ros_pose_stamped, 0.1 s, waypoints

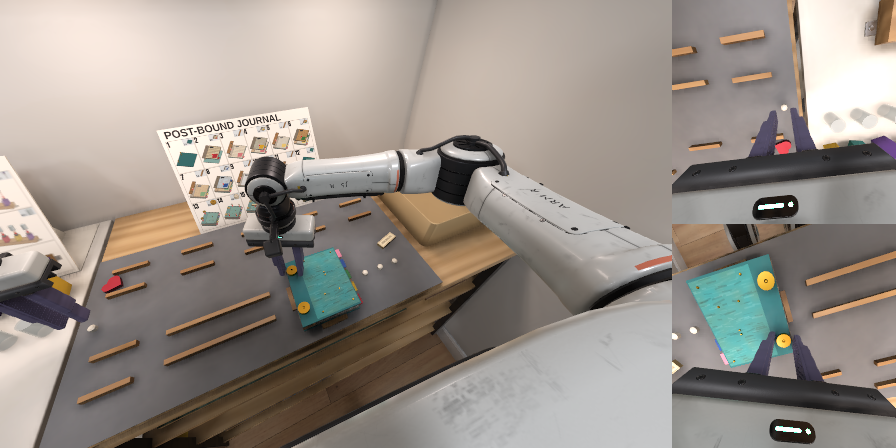R 456 -29 56, 0 0 -100, 37 93 0, 33. L 488 407 75, 0 0 -100, -5 100 0, 25. Base. Camera 145 -28 527, 64 -24 -73, -35 -94 0
right_pose: {position: {x: 0.4560, y: -0.0293, z: 0.0563}, orientation: {x: 0.188, y: 0.982, z: 0.002, w: 0.002}}
right_gripper: {position: 0.0329}
left_pose: {position: {x: 0.4882, y: 0.4070, z: 0.0749}, orientation: {x: -0.027, y: 1.000, z: 0.002, w: 0.001}}
left_gripper: {position: 0.0250}
base: {forward: 0.0000, left: 0.0000, turn_left: 0.000}

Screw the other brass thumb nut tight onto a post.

right_pose: {position: {x: 0.4558, y: -0.0292, z: 0.0570}, orientation: {x: -0.175, y: 0.985, z: 0.003, w: 0.001}}
left_pose: {position: {x: 0.4876, y: 0.4079, z: 0.0747}, orientation: {x: -0.027, y: 1.000, z: 0.002, w: 0.001}}
base: {forward: -0.0001, left: 0.0001, turn_left: 0.001}
